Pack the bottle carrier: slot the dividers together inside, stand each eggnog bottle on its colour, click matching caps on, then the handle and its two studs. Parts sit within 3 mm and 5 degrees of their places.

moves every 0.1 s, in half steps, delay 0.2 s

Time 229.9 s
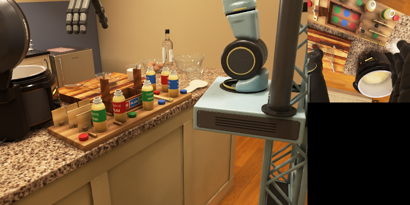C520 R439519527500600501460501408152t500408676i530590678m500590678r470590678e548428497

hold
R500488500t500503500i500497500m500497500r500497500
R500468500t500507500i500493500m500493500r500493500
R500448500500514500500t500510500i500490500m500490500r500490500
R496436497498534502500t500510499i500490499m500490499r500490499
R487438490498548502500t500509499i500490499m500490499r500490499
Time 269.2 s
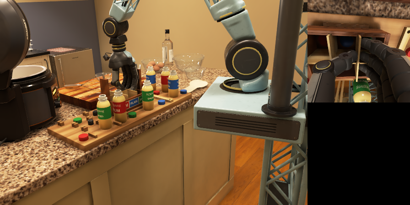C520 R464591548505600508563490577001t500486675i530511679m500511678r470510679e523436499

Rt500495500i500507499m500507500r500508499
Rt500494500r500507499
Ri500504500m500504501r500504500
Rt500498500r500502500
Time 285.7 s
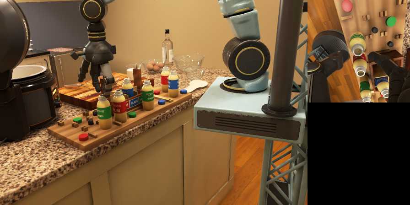C520 R450574489498600504441496581044t500465676i530625657m500532678r470624658e539429487

R502510500
hold
hold
Rt500501500m500499500r500501499
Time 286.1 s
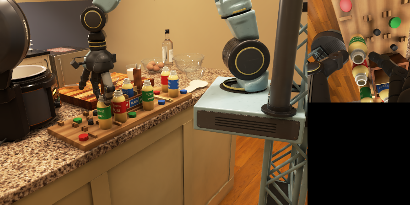C520 R450580489498600503441496581044t500465676i530625657m500532678r470624658e535431487

Rt500505500m500495500
R500502500t500508500m500492500
Rt500504500m500496500
Rt500504500m500496500
Rt500500501m500499500
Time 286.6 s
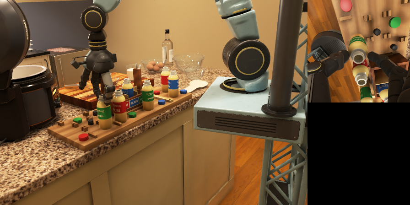C520 R450580489497600503441496581037t500469676i530625657m500529678r470623659e535431487

Rt500508498i500498501m500488497r500500499
Rt500519493i500496504m500471488r500497502
Rt500530486i500493506m500457477r500494505
Rt500527488i500492506m500461480r500494505
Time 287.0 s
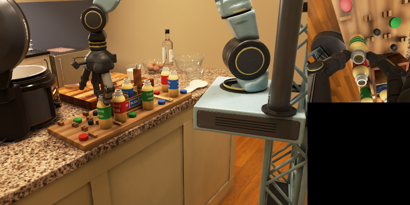C520 R450580489497600503441496581030t500471676i530624658m500525678r470622659e534431487

R500494502t500526489i500492506m500463482r500495504
R500474502t500524491i500492506m500464483r500496503
R500448500t500523491i500492505m500465484r500496503
R502418500i500492505m500466484r500497502
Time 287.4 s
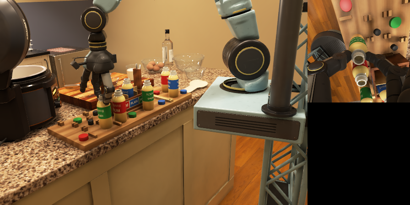C520 R450580489498600503441496581025t500474674i530615665m500522677r470613667e534431487

R502398502t500522492i500492505m500467485
R504388511500498500500i500492505r500499501
R512390524i500492504r500499501
R521400544500496498500
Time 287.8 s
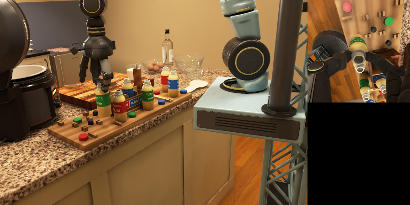C520 R450566490497600504441495581025t500474675i530606671m500522677r470609670e545428487

R528412563500496498500t500521492m500468486
R534428576i500496501m500469486
R541440586500498500500
R544452594500496500500t500520493m500470487
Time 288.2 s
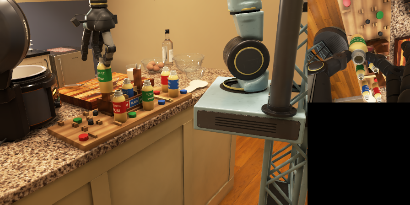C520 R454545498497600504439495579025t500474675i530598675m500522677r470607671e559425487

R547462599
R547470601502498498500
R547476599502496498500
R547486599
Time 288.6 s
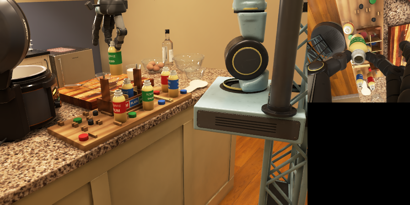C520 R463535516497600503438496578025t500474675i530594676m500522677r470607671e569424487

R547504599
R542536590500498498500t500519493m500471488
R535564572502496498500
R521590546
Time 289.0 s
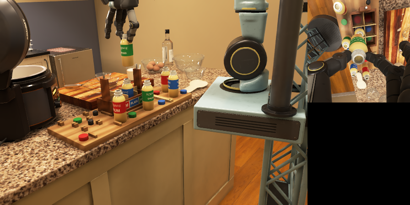C520 R472532537497600503436496577025t500474675i530594676m500522677r470607671e572424488

R511598520502498500500m500472488
R503590505
R500568500
R500536498
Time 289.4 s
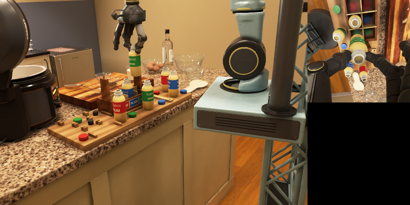C520 R477549547497600503434496575025t500474675i530594676m500523677r470607671e565424491

hold
hold
hold
R498504498
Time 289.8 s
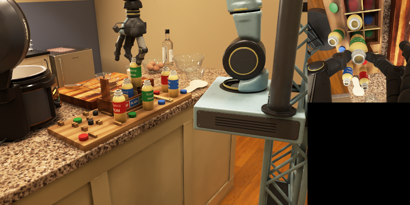C520 R477558547497600503434496575025t500474675i530594676m500523677r470607671e560425493

R497510495
R499520496
R500528498
R502548498
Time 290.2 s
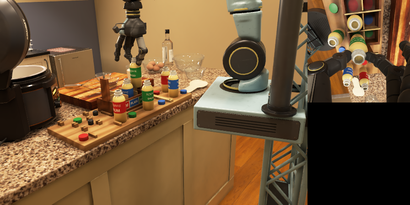C520 R477559547497600503434496575025t500474675i530594676m500523677r470607671e560425493

R500564500
R500570500
R500564500
R502542500
